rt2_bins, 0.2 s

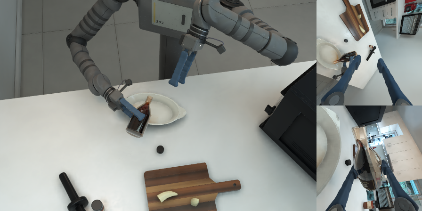R 558 4 132, 43 90 -3, 6 0 100, 75. L 510 131 442, 69 -16 -71, 68 -22 70, 55. Camera 1163 239 1506, -45 -12 -89, -29 96 2

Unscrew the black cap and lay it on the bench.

0 128 128 130 128 123 128 128 128 128 128 128 128 128 142
